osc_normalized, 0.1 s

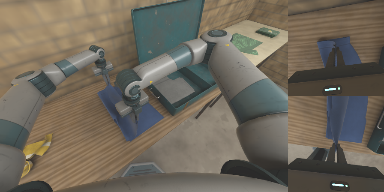R 381 17 203, 0 -1 -100, 50 -87 0, 8. L 751 217 101, 0 0 -100, 50 -87 0, 6. Base. Head -5 52. Camera 132 -6 712, 61 -6 -79, -9 -100 0

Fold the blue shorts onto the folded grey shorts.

[0.015, -0.025, -0.018, 0.000, 0.000, 0.000, 0.93, 0.005, -0.006, -0.006, 0.000, 0.000, 0.000, 0.89, 0.000, 0.000, 0.000, 0.000, 0.000]
